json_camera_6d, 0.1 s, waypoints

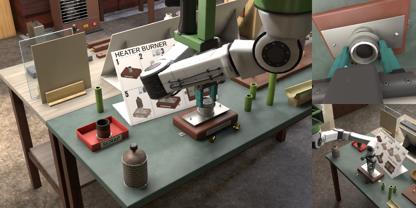R 194 -13 1579, 3 86 52, 80 -33 50, 59. Base. Camera 911, -3 -86 -51
{"arm": {"position": [0.194, -0.013, 1.579], "rotation": [-0.600, -0.400, 0.693, 0.800, -0.327, 0.503], "gripper": 0.059}, "base": [0.000, 0.000, 0.000]}

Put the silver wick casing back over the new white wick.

{"arm": {"position": [0.193, -0.007, 1.583], "rotation": [-0.594, -0.403, 0.696, 0.804, -0.323, 0.499], "gripper": 0.050}, "base": [0.000, 0.000, -0.001]}
